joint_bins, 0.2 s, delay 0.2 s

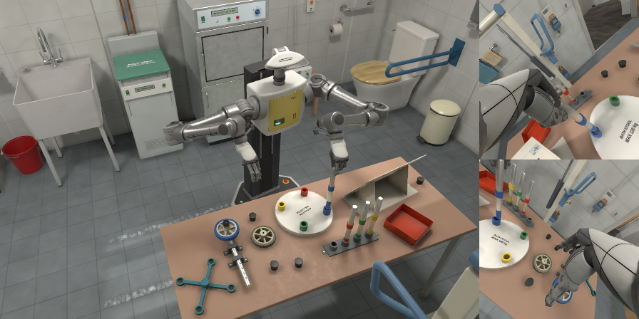R joints -13 89 40 129 -94 82 -145, 404 -392 1049, 0 0 -100, 100 0 0, 104, tips 9 -10 133, 25 112 135, 7 113 135, -11 113 131. L joints 83 33 -61 116 53 -91 75, 613 -66 1051, 6 -2 -100, -94 33 -7, 8, tips 15 -32 134, 17 -64 136, 7 -48 68, -11 -47 60. Torso joints 648. Base. Camera 1473 -1021 2207, -66 35 -66, 50 87 -3

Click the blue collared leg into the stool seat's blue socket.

128 128 128 128 128 128 128 255 128 128 128 128 128 128 128 128 128 128 128 128 128 128 128 129 128 128 128 0 128 128 128 128 128 128 128 128 128 128 128 128 128 128 128 128
